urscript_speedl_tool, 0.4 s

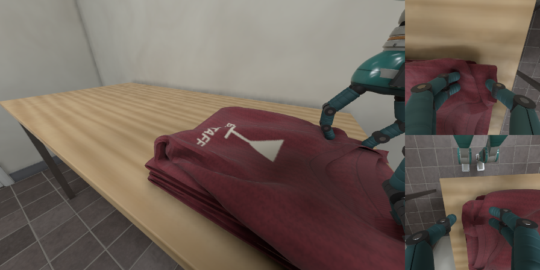R 189 106 40, -6 100 4, -84 -7 54, 58, tips 0 -38 146, 12 37 147, -12 37 147. L 294 140 254, -9 100 3, 84 10 -53, 45, tips 0 32 145, 12 -30 146, -12 -30 146. Base. Head 32 29. Camera 220, 0 48 88, 100 0 0

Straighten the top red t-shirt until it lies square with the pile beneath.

speedl(in_tool([0.000, 0.000, 0.000, 0.00, 0.00, 0.00]), a=5) # right
rq_move(137) # right
set_thumb([0.000, 0.000, 0.000]) # right
set_index([0.000, 0.000, 0.000]) # right
set_middle([0.000, 0.000, 0.000]) # right
speedl(in_tool([0.001, 0.009, -0.001, -0.03, -0.01, 0.00]), a=5) # left
rq_move(255) # left
set_thumb([0.000, -0.070, -0.020]) # left
set_index([0.000, 0.056, -0.011]) # left
set_middle([0.000, 0.055, -0.013]) # left
set_base([0.000, 0.000, 0.000])
set_head([0.00, 0.00])
